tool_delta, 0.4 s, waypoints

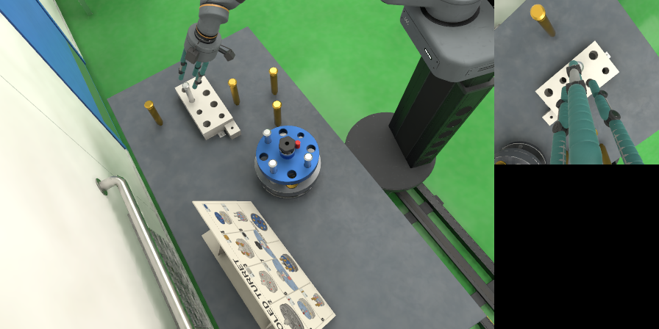R -291 942 768, -44 90 -2, -50 -23 83, 45. Base. Camera 1122, -10 90 42, 99 11 0

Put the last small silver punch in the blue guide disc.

R498508515500502498500 B500500500
